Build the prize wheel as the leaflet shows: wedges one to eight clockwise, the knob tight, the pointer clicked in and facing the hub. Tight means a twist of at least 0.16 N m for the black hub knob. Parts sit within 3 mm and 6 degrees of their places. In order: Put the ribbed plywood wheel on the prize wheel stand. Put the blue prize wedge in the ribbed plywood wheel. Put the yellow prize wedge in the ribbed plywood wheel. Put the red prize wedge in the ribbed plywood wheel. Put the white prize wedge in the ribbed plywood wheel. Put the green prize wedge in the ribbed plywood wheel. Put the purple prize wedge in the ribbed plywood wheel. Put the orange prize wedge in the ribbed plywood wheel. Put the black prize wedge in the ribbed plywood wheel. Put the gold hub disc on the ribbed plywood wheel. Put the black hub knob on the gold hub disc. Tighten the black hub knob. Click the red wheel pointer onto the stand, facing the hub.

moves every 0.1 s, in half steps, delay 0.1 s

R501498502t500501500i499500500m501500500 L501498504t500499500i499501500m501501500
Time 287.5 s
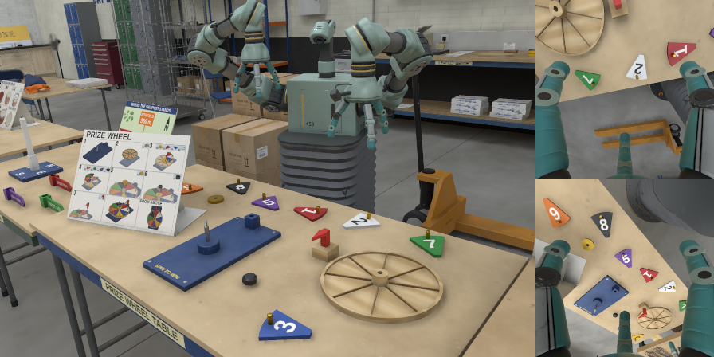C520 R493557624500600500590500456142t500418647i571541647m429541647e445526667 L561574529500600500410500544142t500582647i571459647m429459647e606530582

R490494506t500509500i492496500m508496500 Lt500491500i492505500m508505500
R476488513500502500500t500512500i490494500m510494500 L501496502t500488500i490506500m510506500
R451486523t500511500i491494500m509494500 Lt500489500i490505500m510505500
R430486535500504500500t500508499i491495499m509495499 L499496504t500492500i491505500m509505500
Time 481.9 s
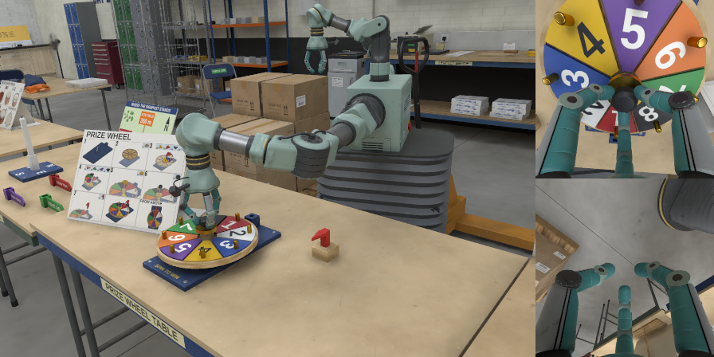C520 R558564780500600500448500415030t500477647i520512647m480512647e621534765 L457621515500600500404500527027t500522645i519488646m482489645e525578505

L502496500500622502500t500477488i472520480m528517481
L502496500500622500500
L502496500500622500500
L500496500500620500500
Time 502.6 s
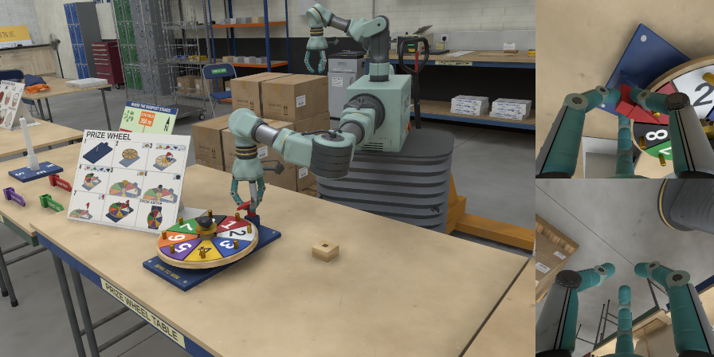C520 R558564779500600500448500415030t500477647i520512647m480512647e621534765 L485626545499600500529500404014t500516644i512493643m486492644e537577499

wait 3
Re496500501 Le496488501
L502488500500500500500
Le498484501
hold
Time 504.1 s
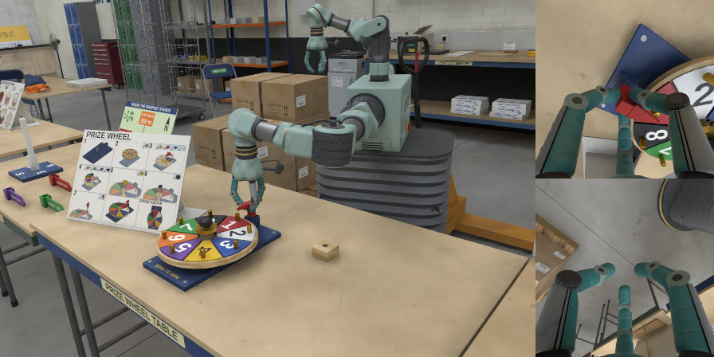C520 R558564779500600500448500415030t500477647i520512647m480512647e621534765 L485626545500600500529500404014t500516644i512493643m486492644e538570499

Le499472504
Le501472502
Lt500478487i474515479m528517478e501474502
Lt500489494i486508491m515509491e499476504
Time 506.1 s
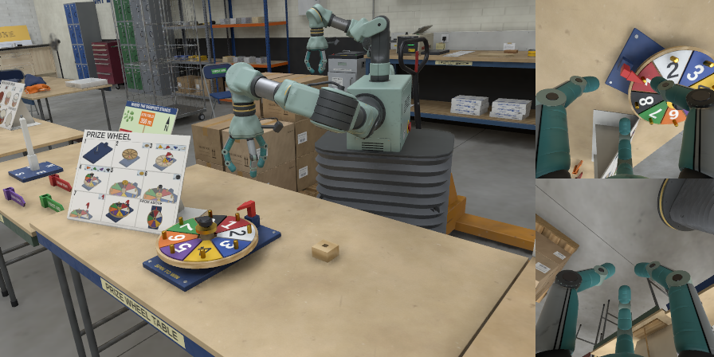C520 R559564780500600500448500415030t500477647i520512647m480512647e621534765 L486596546499600500529500404074t500545647i539478647m461478646e540550502

hold
L506498499
hold
hold
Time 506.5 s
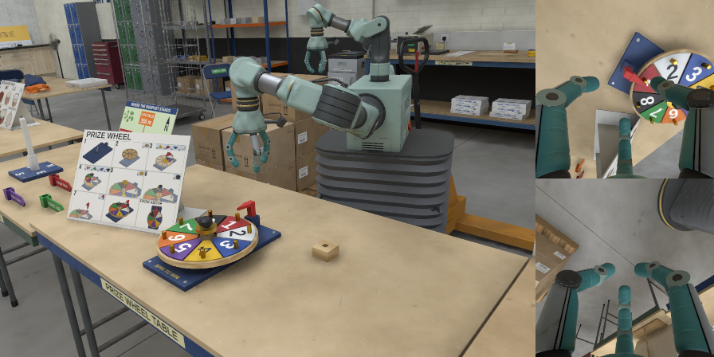C520 R559564780500600500448500415030t500477647i520512647m480512647e621534765 L488594547499600500529500404074t500545646i539478647m461478646e541549502

hold
hold
hold
hold
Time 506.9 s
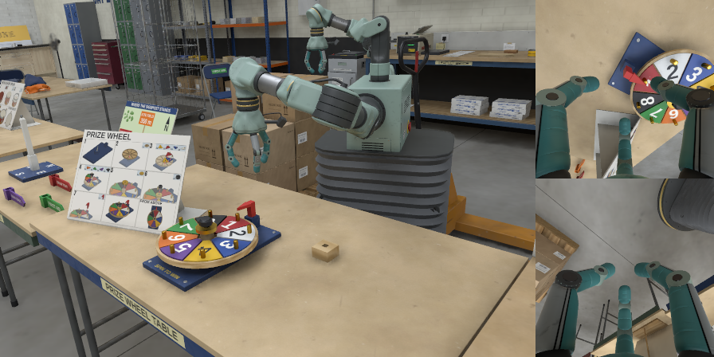C520 R559564780500600500448500415030t500477647i520512647m480512647e621534765 L488594547500600500529500404074t500545646i539478647m461478646e541549502

hold
hold
hold
hold
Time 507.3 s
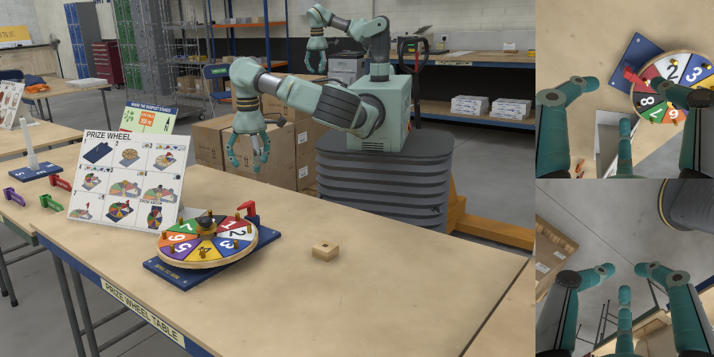C520 R559564780500600500448500415030t500477647i520512647m480512647e621534765 L488594547500600500529500404074t500545646i539478647m461478646e541549502

done
